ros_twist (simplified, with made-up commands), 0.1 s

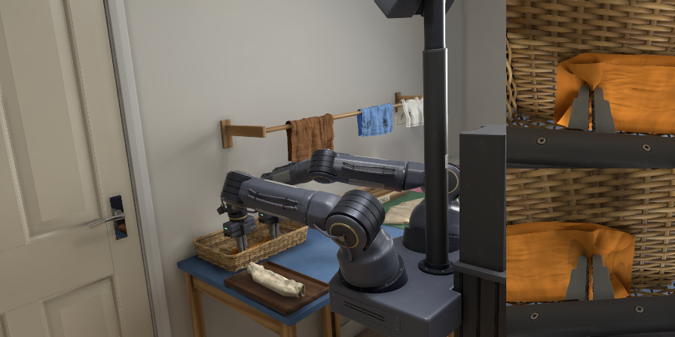R 642 -49 35, 0 5 -100, 0 -100 -5, 4. L 642 105 35, 0 -4 -100, 1 -100 4, 3. Base. Camera -543 975 631, 76 -61 -20, -64 -76 -9

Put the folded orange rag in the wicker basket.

right_twist: {linear: {x: 0.009, y: 0.003, z: -0.021}, angular: {x: -0.09, y: 0.00, z: 0.00}}
right_gripper: {position: 0.005}
left_twist: {linear: {x: 0.009, y: 0.001, z: -0.020}, angular: {x: 0.07, y: 0.02, z: 0.00}}
left_gripper: {position: 0.005}
cmd_vel: {linear: {x: 0.000, y: 0.000}, angular: {z: 0.00}}
